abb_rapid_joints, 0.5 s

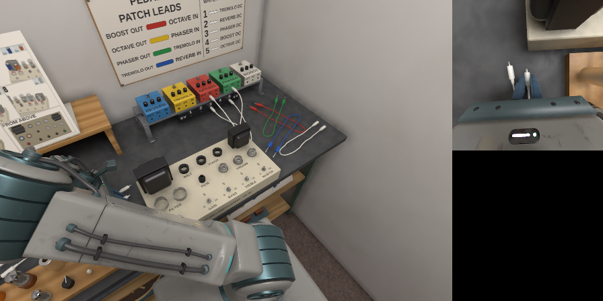R joints -67 45 -39 105 12 48 110, 463 234 15, 3 -34 -94, -99 -10 0, 11. Torso joints 518. Base. Head -30 50. Camera -10 111 666, 56 -32 -76, -50 -87 0
MoveAbsJ [-66.7,44.9,-38.6,105.4,11.8,47.6,110.3], vmax, fine, tool0;
g_MoveTo 10.5;
Set_torso [518.0];
Set_base [0.0,0.0,0.0];
Set_head [-29.9,49.6];

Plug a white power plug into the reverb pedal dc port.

MoveAbsJ [-64.9,37.5,-40.5,107.0,5.4,48.1,100.8], vmax, fine, tool0;
g_MoveTo 0.5;
Set_base [0.1,0.0,0.0];
